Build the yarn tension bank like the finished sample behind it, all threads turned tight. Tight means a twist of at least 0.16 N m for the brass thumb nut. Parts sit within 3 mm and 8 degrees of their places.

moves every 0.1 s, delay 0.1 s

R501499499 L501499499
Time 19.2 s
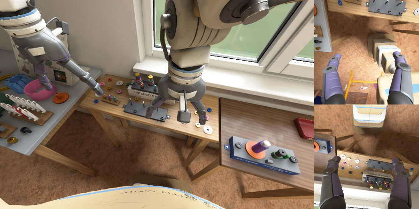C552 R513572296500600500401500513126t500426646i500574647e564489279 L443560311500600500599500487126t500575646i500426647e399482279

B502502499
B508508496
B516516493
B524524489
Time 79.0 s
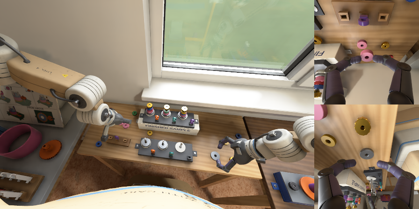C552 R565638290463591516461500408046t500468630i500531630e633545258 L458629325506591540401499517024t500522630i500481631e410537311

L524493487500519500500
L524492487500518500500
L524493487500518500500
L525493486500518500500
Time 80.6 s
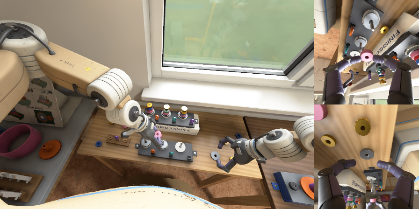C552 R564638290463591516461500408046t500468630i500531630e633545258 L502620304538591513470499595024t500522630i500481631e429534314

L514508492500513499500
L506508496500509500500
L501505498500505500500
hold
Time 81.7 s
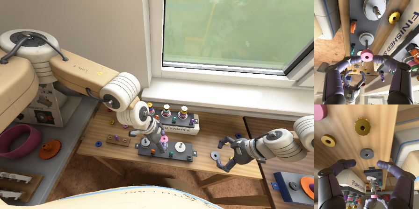C552 R564638290463591516461500408046t500468630i500531630e633545258 L508623301540591505488500599024t500522630i500481631e432538314

R499499499
hold
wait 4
R498502499 L499502499499500503500
R498507499 L498506499499500505500
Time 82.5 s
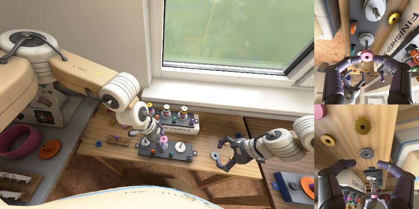C552 R564638290463591516461500408046t500468630i500531630e633545258 L508623301540591505488500599024t500522630i500481631e432538314

R498511500 L499509500499500505500
R498513499 L499512499499500504500
R499511499 L499516499e507508499
R499506499 L499520499
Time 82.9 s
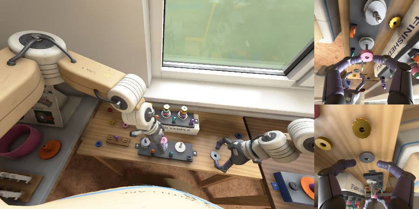C552 R563642290462591516461500408046t500468630i500531630e632548259 L507628301534594504488501599024t500522630i500480631e436539314

L499517499
R499500499 L499511499
L499504499
hold
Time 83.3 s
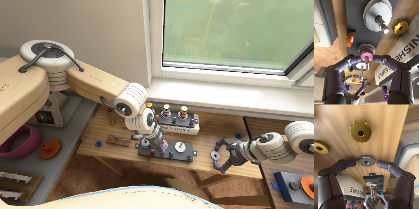C552 R563644290463591516461500408046t500468630i500531630e631549259 L507635301533594504488501599024t500522630i500480631e438544313

Lt500489494i500516491
Lt500487493i500519489
Lt500489495i500516492
Lt500496498i500506498
L499498499t500501500i500499500
L499493499t500504500i500497500
L498485500500499500500t500506500i500494500
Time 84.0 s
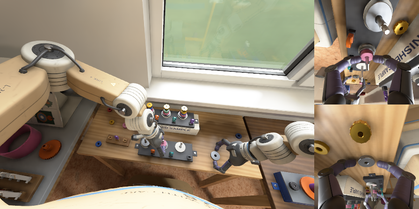C552 R564644290463591516461500408046t500468630i500531630e631549259 L507635301533594504488501599025t500522630i500480631e437543314

L492473503500498499500t500507500i500491500
R499498499 L484467507500497499500t500504500i500494500
L472474515501496498500
L461488522501496498500
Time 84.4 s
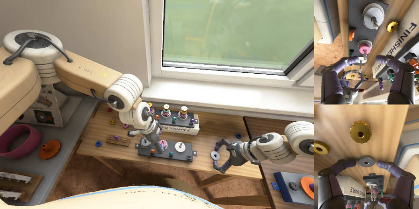C552 R563644290462591516461500408046t500468630i500531630e631549259 L504625303534594505485500599038t500528630i500473631e433537314

L456499525500496498500e449497494
L455506525500496499500
L454510525500496499500
L455511524500496499500
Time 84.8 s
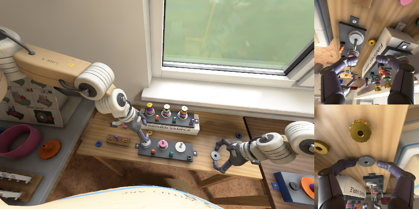C552 R564644290463591516461500408046t500468630i500531630e632549259 L487624313536593508479500598040t500529630i500472631e412535312

L456512524501496498500
L457513523501496498500
L465515518501497499500
L475517514501497499500
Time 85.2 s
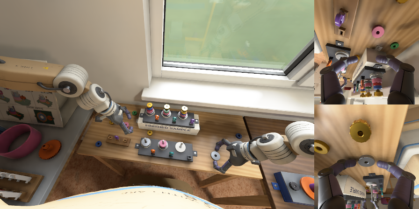C552 R564644290463591516461500408046t500468630i500531630e632549259 L468629324538592510473500596040t500529630i500472631e394539305

L485515508
L494510503500499500500e500502500
L498505500
hold
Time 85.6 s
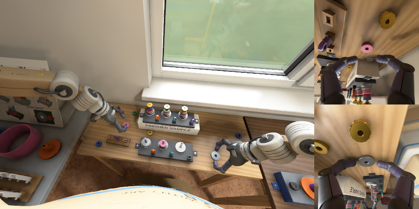C552 R564644290463591516461500408046t500468630i500531630e632549259 L461636328539591511471500596040t500529630i500472631e391542302

hold
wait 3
L501498499
hold
L501499499
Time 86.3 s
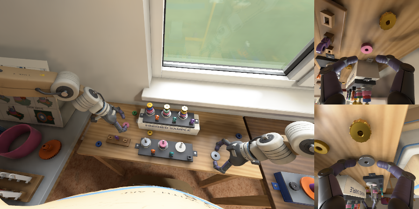C552 R564644290463591516461500408046t500468630i500531630e632549259 L461636328539591512471500596040t500529630i500472631e391542302

hold
hold
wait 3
L500502499
L500507499
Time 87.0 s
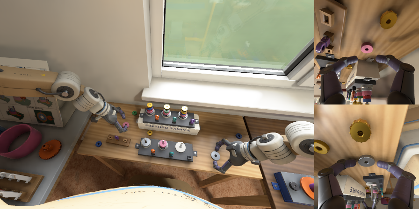C552 R564644290463591516461500408046t500468630i500531630e632549259 L462637328539592512471500596040t500529630i500472631e391542302

L500511500
L500513500501499499500
L500510499
L499506499
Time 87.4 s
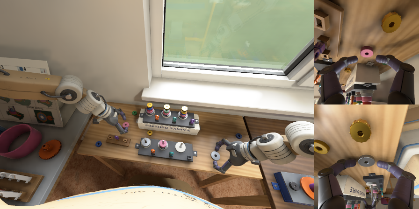C552 R564644290463591516461500408046t500468630i500531630e632549259 L462641328539591512470500595040t500529630i500472631e392545302

hold
hold
hold
Rt500503499i500495500 L500499499t500493500i500505499
R500500499 L500500499
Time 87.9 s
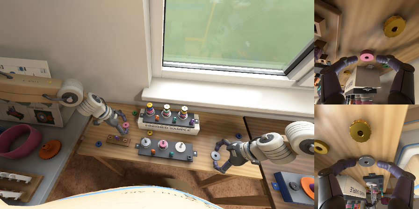C552 R564644290463591516461500408046t500468630i500531630e632549259 L462643328539591513470500595039t500529630i500472631e392547302

Rt500503500 Li500505500
Rt500506500i500495500 Li500505500
Ri500495500 Lt500499500i500505500
Ri500495500 Lt500497498i500510496
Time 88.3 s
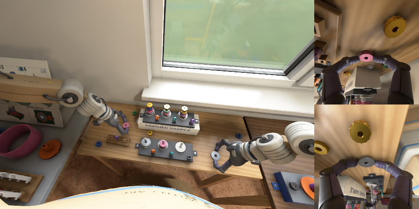C552 R564644290463591516461500408035t500473630i500525630e632549259 L462643328539591513470500595028t500522630i500477631e392547302

Rt500502499i500494498 Lt500491494i500518490
Rt500509495i500483491 Lt500485491i500524484
Rt500516491i500473484
R500498500t500518490i500473483 L500497499t500481490i500526484
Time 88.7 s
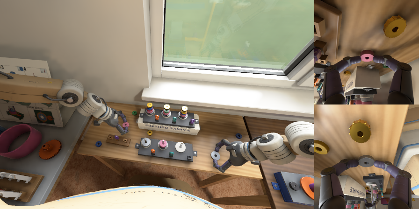C552 R564644290463591516461500408032t500474630i500523630e632549259 L462643328539591513470500595025t500522629i500480629e392547302

R500491499t500520490i500471483 L500491499i500527484
R497482500t500520489 L502483498500501500500t500480488i500527483
R484474503 L510475490500504500500i500528483
R469470506t500521488 L520470480500508500500i500529482
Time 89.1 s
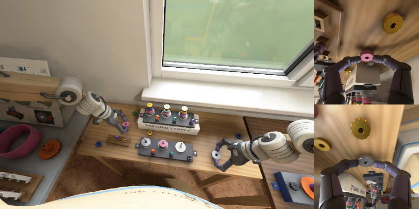C552 R563641290463591516461500408032t500475631i500523630e632547259 L462640328539591512470500595025t500522630i500480630e391545302

R457469508 L529468473500510500500
R452471509e465484545 L533471469500511500500
R450473509 L535473467500511500500
R452476509 L534477468499511500500e530483515
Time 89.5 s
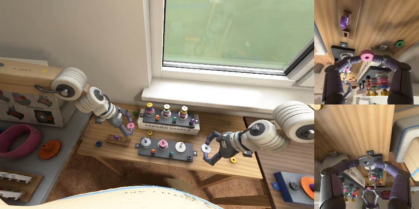C552 R547629294463591516461500408032t500475631i500523630e623542273 L473628318541591508483499599025t500522630i500480630e396539306

R455483508 L532484470499510500500e533489513
R463491506 L526492474500508501500
R476500504 L517499484500505500500
R489507501 L508506492499503500500
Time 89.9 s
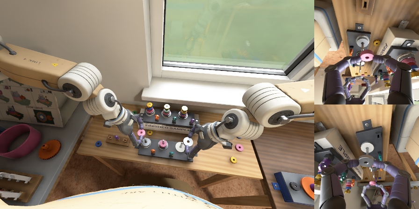C552 R527622298463591516461500408032t500475631i500523630e603537288 L487621304540591501498499600025t500522630i500480631e410535311

R496505500 L503505497
L500501498500501499500
hold
hold
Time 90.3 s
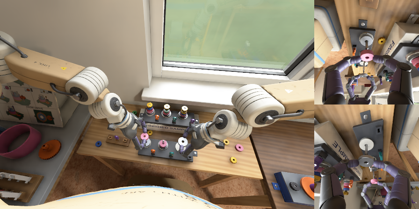C552 R526624298463591516461500408032t500475631i500523630e602539289 L488623303541591500500500600025t500522630i500480631e411536311

hold
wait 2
R501498499
hold
hold
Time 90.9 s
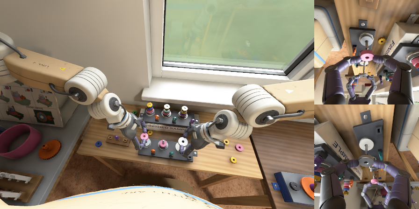C552 R526624298463591516461500408032t500475631i500523630e602539288 L488623303541591500500500600025t500522630i500480631e410536311

R500499499
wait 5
R501502498 L500503499500500501500
R501505498 L500507499
R501507499 L500509500
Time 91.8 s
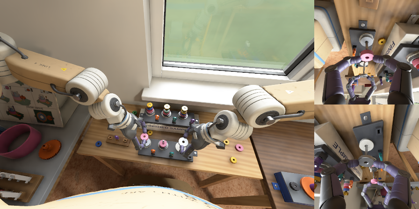C552 R526625298463591516461500408032t500475631i500523630e603540288 L488625303541591500500500600025t500522630i500480631e411537312

R501509499 L500511499
R501514498 L499517499
R501518498 L499520500
R501521498 L499519499501500501500
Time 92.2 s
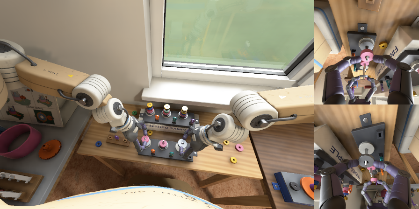C552 R526630298462591516461500408031t500475631i500523630e603543288 L489630303541591500501500600024t500522630i500481631e411541311

R502521498 L499513499
R502516498 L499505499
R502509498t500521486i500471483
R502504498
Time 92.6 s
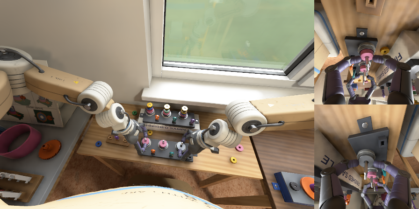C552 R526637298462591516461500408031t500475631i500523630e602550287 L489635303540592500501499600024t500521630i500481631e412545311

hold
R502501498
hold
Rt500516491i500477488 Lt500484490i500522487
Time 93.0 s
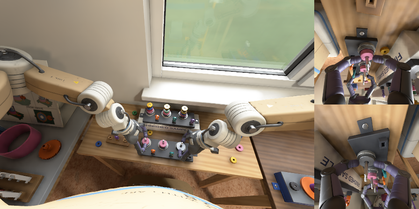C552 R526638298462591516461500408031t500475631i500523631e602550287 L489635303540592500500499600024t500521630i500481631e412545311

Rt500506497i500491497 Lt500494497i500509496
R502499498500499500500t500499500i500501500 L499498499t500501500i500499500
R502493498t500496500i500503500e501492501 L499492499t500503500i500497500
R506487498500498500500t500494500i500506500 L496487501500499500500t500506500i500494500
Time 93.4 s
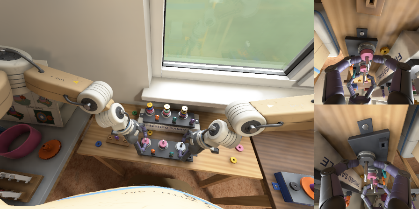C552 R527637298462591516462500408033t500474630i500524631e603549287 L488634303540592500500500600025t500522630i500480631e412544311

R520484497500495500500i500506500 L483484508500496500500i500493500
R538486496500491500500t500498500 L469486516500493500500t500503500i500495500e467486490
R550492495500489500500 L459491522500491500500i500498500e460487485
R554498495500488500500 L455497525500491500500
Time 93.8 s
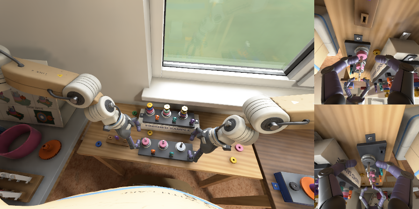C552 R538632297461591512470500405043t500470631i500529631e611545283 L479629309540592503493500600036t500527630i500474631e405541309

R554501496500488500500 L456501527500491500500
R554502497500488500500 L458500531500490500500t500499500
R556503497500488499500e523491471 L459501535500490500500
R555503499500488499500i500499500 L462501537500491500500
